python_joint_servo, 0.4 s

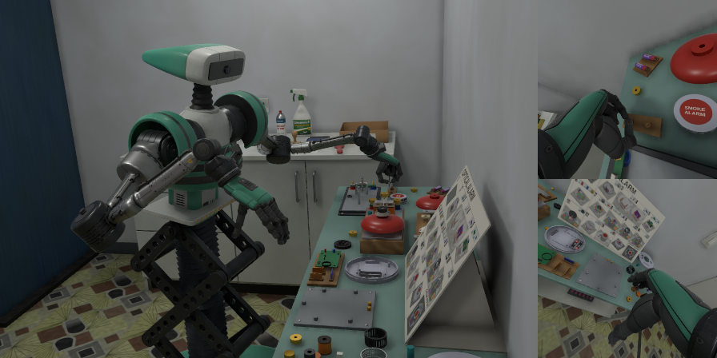R joints 4 63 26 128 66 -88 18, 431 -361 193, 0 0 -100, 100 9 0, 96, tips 15 -12 123, 21 106 124, 4 106 125, -13 107 122, -28 104 102. L joints -2 54 20 101 29 -77 47, 448 576 34, 0 0 -100, -65 -76 0, 5, tips 18 -32 106, 18 -60 108, 7 -45 64, -10 -42 58, -22 -41 52. Torso joints 239. Base. Camera 1020 -1348 648, -47 84 -28, 88 47 -7
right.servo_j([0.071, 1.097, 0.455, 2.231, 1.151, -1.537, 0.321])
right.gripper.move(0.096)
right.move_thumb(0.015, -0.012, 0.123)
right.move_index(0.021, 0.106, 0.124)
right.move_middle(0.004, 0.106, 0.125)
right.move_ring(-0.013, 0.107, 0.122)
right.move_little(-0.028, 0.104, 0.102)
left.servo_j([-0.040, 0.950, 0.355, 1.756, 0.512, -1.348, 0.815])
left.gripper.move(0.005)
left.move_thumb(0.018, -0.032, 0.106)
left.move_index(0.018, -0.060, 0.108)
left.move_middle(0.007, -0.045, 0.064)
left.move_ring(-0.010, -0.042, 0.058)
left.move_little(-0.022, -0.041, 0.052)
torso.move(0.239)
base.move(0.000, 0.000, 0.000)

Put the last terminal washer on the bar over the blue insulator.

right.servo_j([0.072, 1.098, 0.456, 2.231, 1.152, -1.538, 0.321])
left.servo_j([-0.114, 0.916, 0.452, 1.894, 0.410, -1.570, 1.048])
left.gripper.move(0.000)
left.move_thumb(0.018, -0.034, 0.105)
left.move_index(0.019, -0.055, 0.106)
left.move_ring(-0.010, -0.041, 0.058)
left.move_little(-0.021, -0.041, 0.052)
